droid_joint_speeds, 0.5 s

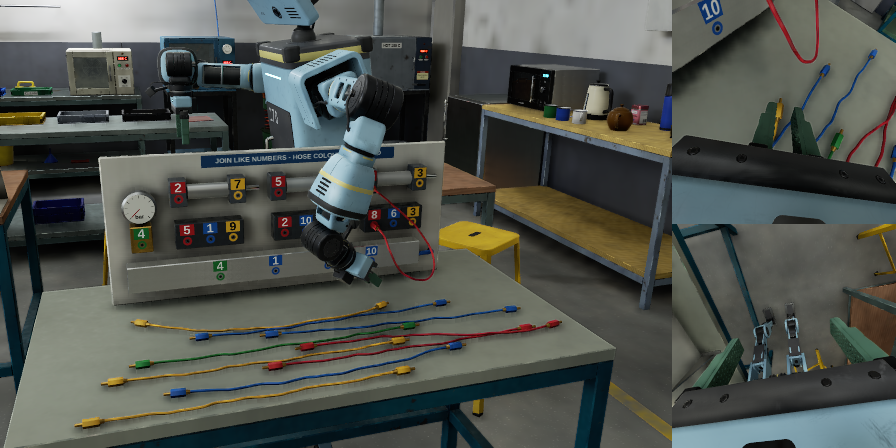R joints 96 35 -79 120 -85 100 -94, 346 -120 327, 0 0 -100, 0 -100 0, 110. L joints -15 100 -45 100 -65 69 13, 6 531 86, -70 -32 -64, -41 91 1, 20. Torso joints 518. Base. Camera 574 1836 671, -33 -90 -30, -94 34 1

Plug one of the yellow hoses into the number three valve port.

[0.00, 0.00, 0.00, 0.00, 0.00, 0.00, 0.00, 0.00, -0.03, -0.11, 0.02, -0.03, -0.11, -0.01, 0.05, 0.82, 0.000, 0.000, 0.000, 0.000]
